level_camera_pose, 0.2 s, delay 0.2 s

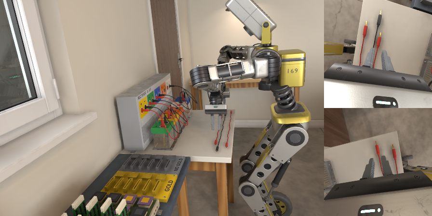R 347 510 1654, 13 90 41, 96 -1 -28, 22. L 226 510 1246, -12 91 -40, -96 0 29, 22. Base. Camera 579, -3 29 96, 99 11 0
R587628663513590541596499472022 L557628562488591460404500529022 B500500500

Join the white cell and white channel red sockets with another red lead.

R589634669 L555634556488591460404500529022
